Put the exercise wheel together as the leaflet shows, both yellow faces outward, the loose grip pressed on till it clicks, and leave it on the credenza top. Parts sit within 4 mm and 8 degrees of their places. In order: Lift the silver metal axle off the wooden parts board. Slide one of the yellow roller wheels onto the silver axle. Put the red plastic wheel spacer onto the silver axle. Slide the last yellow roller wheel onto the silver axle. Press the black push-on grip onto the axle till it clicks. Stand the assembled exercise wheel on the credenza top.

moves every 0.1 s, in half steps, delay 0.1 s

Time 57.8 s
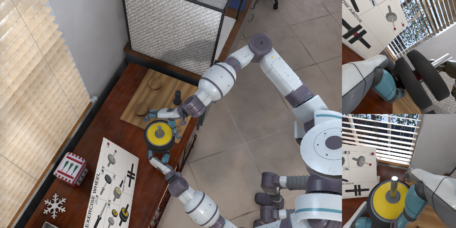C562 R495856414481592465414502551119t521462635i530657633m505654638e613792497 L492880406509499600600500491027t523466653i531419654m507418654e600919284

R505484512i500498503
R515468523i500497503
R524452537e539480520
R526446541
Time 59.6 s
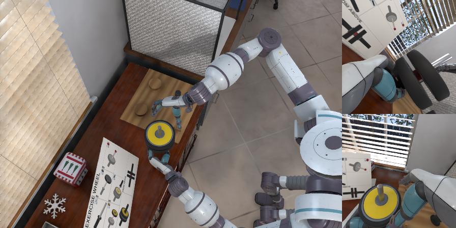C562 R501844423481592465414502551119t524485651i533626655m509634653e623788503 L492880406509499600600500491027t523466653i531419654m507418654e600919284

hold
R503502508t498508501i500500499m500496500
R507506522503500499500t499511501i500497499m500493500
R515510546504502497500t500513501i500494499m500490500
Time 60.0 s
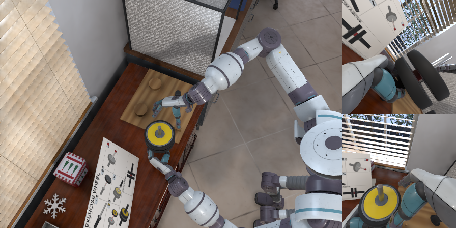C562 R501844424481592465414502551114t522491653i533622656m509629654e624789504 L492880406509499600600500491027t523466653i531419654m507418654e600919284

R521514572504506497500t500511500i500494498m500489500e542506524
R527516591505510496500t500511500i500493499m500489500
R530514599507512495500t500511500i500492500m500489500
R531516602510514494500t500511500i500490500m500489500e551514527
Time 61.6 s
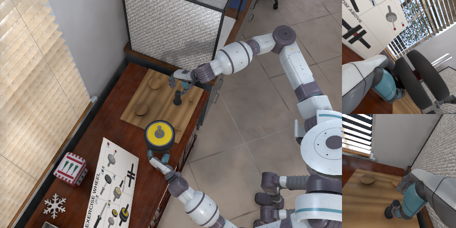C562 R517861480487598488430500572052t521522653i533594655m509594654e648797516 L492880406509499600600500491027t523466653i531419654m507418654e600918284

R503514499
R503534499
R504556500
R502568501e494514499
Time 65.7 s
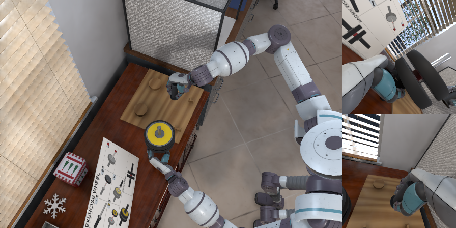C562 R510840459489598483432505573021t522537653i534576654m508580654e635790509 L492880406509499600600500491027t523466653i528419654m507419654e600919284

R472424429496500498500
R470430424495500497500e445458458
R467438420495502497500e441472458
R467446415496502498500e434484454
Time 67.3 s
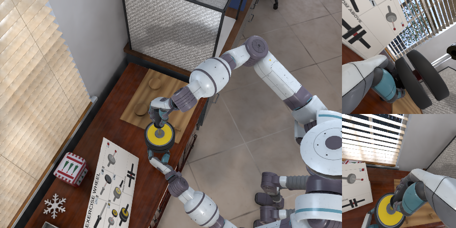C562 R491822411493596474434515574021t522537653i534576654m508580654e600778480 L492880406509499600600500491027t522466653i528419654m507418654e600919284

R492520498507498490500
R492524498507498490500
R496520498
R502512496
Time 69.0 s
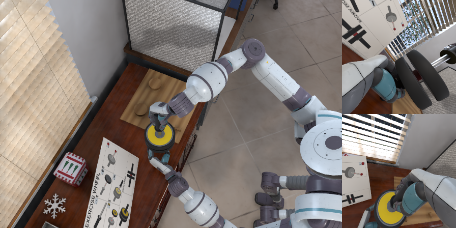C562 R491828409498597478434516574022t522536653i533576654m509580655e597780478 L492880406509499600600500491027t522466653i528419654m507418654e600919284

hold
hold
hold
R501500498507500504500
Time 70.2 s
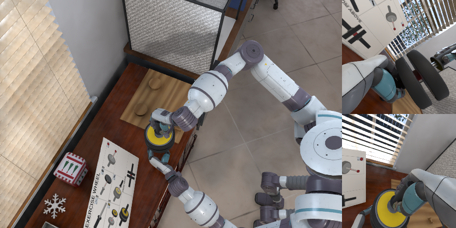C562 R491843409491599493434500575022t522536653i533576654m509580655e594781476 L492880406509499600600500491027t522466653i529419654m506419654e600918284

R500534500
R500524500
R500522500
R500526500t501530489i498486495m500483492
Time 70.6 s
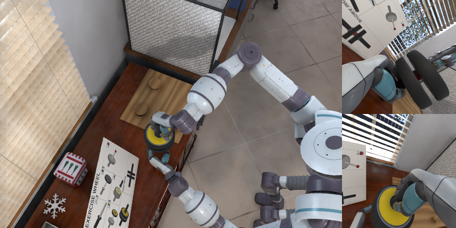C562 R491846409491599493434499575021t522536653i533576654m509580654e594784476 L492880406509499600600500491027t522466653i530419655m505418654e600918284

R499528502501500498500t502534488i498485495m499481492
R496528503t504539485i497484494
R496526503i497484494
hold
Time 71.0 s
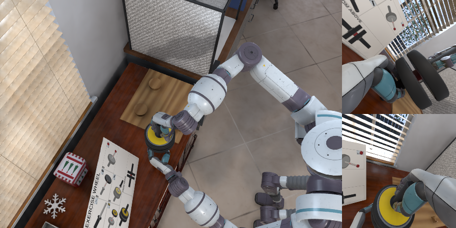C562 R492847409490599493434499575021t522536653i533575653m508579654e594784476 L492880406509499600600500491027t522466653i530418655m505418654e600918284

hold
R496520503
R496514503
R496506503
R499500502e500490496
R499494502
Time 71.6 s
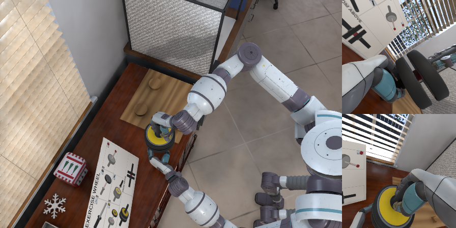C562 R491847409491599493434500575021t522536653i533575654m508580654e594783476 L492880406509499600600500491027t522466653i530419655m505418654e600919284

R500490500
R500488500t503534487i498485495m500482493
Rt504538485i497483494m500480492
Rm499480491
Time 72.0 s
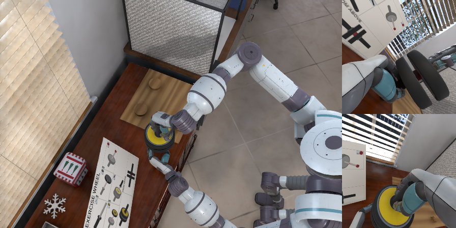C562 R491846409491599493434500575021t522537653i534576654m509580655e594783476 L492880406509499600600500491027t523466653i530419655m505418654e600919284

hold
hold
L498496499
R501494503497500501500 L499490497497500501500
R504490509489500503500 L497484494489500503500t503462485
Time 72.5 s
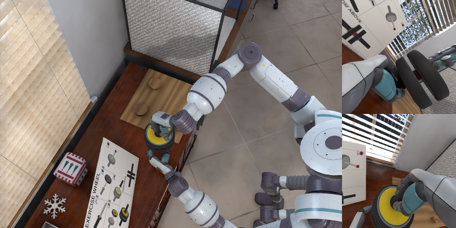C562 R491846409491599492434500575021t522537653i533576654m508580655e594783476 L492879406509499600600500491027t523466653i530419655m505418654e599918284

R508488515481500506500 L497480489481500506500
R509490522473500509500 L496478487475500509500
R509498525468500510500 L495482484469500511500
R508506524467500512500e548538559 L493484483468500510500
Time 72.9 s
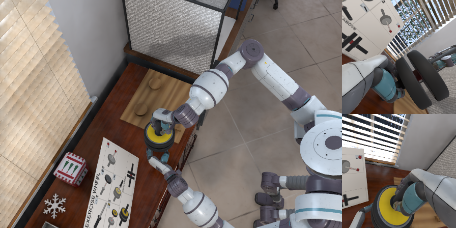C562 R492844412485596475433509574021t522537653i533576654m508580655e601788486 L491876403509517598599504491027t522466653i530419655m505418654e594914280

R508510524468500510500e548538554 L494486481468502510500
R507514522466500509500e549542553 L494486481468502513500
R507518522465502511500e548548550 L494488481467502512500
R506522519465502511500e549546545 L493488483467500512500
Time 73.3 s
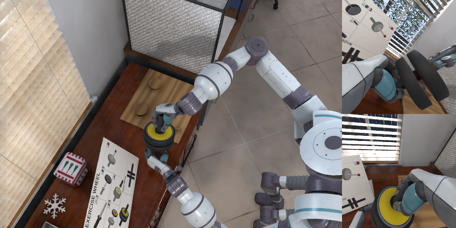C562 R493846415479588457433519571021t522537653i533576654m508580655e611796497 L489876400507537592599508489027t522466653i530419655m505418654e587908275

R507526517465500511500 L493490483467502512500
R505530516465500511500 L495492484467502512500
R504532513465500511500 L493490483467502512500
R503534511466500509500 L496492487468502510500
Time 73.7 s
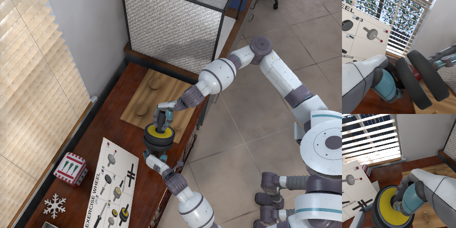C562 R494852418472571435431532565021t522537653i533576654m508580655e621807505 L487876395503562579598513485027t522466653i530419655m505418654e580900271

R503536511468500510500 L496492487468502510500
R502538510467500512500e536544521 L497492489467502512500
R503542508465502511500 L496492491467502512500
R503542506465502511500 L497492492467502512500
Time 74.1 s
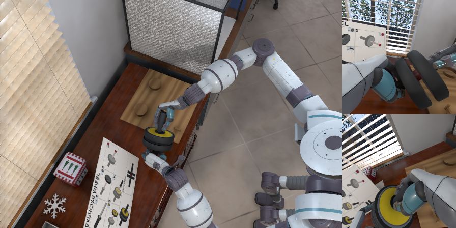C562 R494858419468554422428540557021t522537653i533576654m507580655e628816509 L486876392499577564597516482027t522466653i529419655m505418654e573892270

R503544506465500511500 L499494493468502510500
R501542503465500511500 L498492495467502512500
R501544503467500512500 L499492497467502512500
R502544501467500512500e514542503 L500492500467502512500
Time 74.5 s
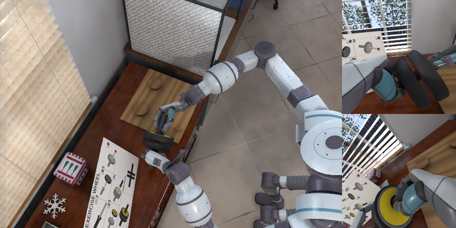C562 R494865420464531412425547547021t522537653i533576654m507580655e634827512 L485876389492589544596519478027t522466653i529419655m505418654e567884271

R501542498466500509500t503537485i498482493e508532502 L501490503468502510500
R501536498469500508500e503530499 L502490505470504509500e470464514
R500532496473500509500e503544495 L503492506474504507500e475466514
R498526495476502508500e508566493 L503492506478502509500e481470515
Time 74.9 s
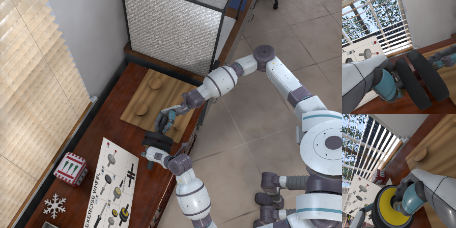C562 R494873421463508408422551536021t522537653i534576654m508580654e635834512 L484875388486596524594520472027t522466653i529419655m505418654e561877273

R500526496480502508500e513584489 L505498507481502506500
R500524496483500507500e519592485 L504498509484502505500
R500520496489500503500 L504504509489502503500
R500514496495500502500 L503506506
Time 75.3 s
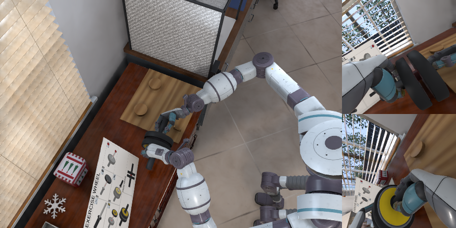C562 R494878421461493408420552530021t522537653i534576654m508580654e639850509 L484875388481598510593521469027t522466653i530419655m505418654e559874276

R499506493 L504508505
R499504493
L504502505
Lt503462485m501513495
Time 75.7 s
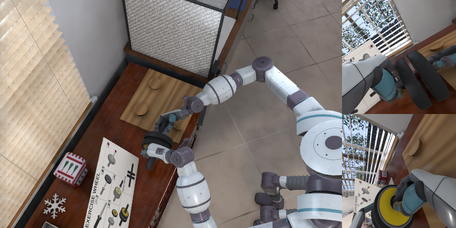C562 R494880421461492408420552530021t522537653i534576654m508580654e639853509 L484877388481598509593521469027t522466653i530419655m505418654e559874276

hold
hold
R501498494t501521494i498490497m500488496 L504502505t501478494i500515496m501507498
R501500494t500502500i500499500m500499500 Lt500498500i500501500m500501500
Rt500499500i500501500m500501500 L504502505t500501500i500499500m500499500
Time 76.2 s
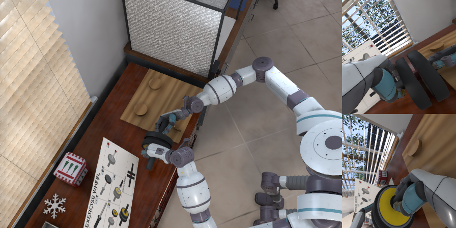C562 R494880421461492408420552530023t521535653i534576654m507581655e639853509 L484877388481598510593521469029t521468654i530418655m506418655e559874276

R500498496
R500494504t500500499i500501500 L504494502t501500500i500499500m500499500
R501490516m500501500 L505482498t501500500m500499500
R502482535t500496500i500504500m500504500 L508458493t500504500i500496500m500496500
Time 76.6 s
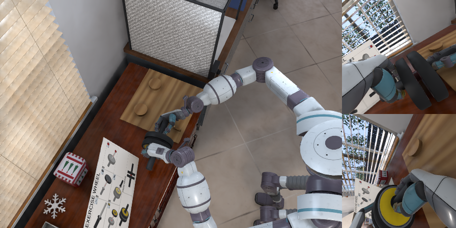C562 R494879422461493408420552529026t521534653i534578654m507583655e640854509 L485875388481598510593521469031t522468654i530417655m505416655e559874276

R504470549t500492500i500509500m501508499 L510436485498500499500t500507500i500493500m500492500
R499446554t500490500i500512500m501512499 L509416473t500509500i500490500m500490500e481458488
R492426550t500490500i500513500m501512499 L509408466t500508500i500491500m500491500e481452481
R486412545m501506500 L507408461i500495500m500496500e483454480
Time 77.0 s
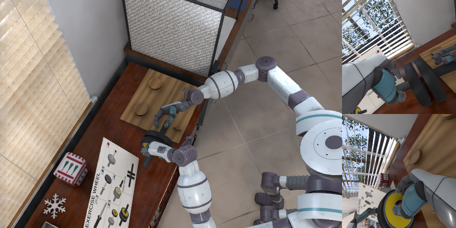C562 R494869432461493408420552529047t521525653i534590654m508595654e644852511 L487859383481598509593521469050t522477654i530407655m505406655e556867274

R483412541i500505500m501501500 L505422464e486462484
R486426531 L503446477
R492452520 L501474489
R494478511 L500492496
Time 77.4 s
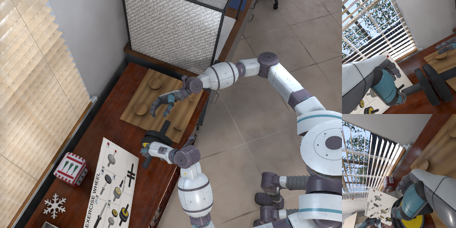C562 R491854439462493408420552529054t521521653i534595654m509596654e643846512 L488848378481598509593521468054t521479654i530405655m505405655e554861272

hold
hold
hold
hold
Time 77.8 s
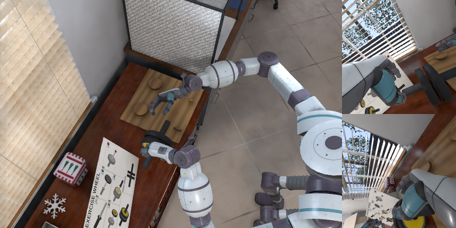C562 R491853439462493408420552529054t521521653i534595654m509596654e643846512 L488848377482598509593520469054t521479654i530405655m505405655e554861271

hold
hold
hold
hold
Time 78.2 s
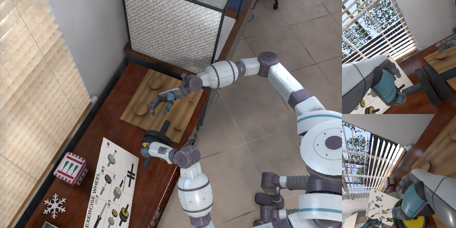C562 R491853439462493408420552529054t521521653i534595654m509596654e643846512 L488848377482598509593520469054t521479654i530405655m505405655e554861271

hold
hold
hold
hold
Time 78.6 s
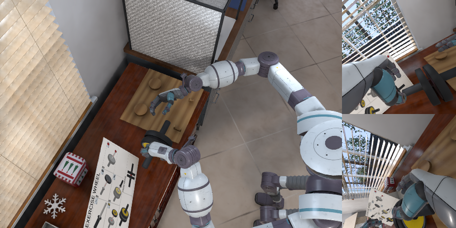C562 R491853439462493408420552529054t521521653i534595654m509596654e643846512 L488848377482598509593520469054t521479654i530405655m505405655e554861271

done
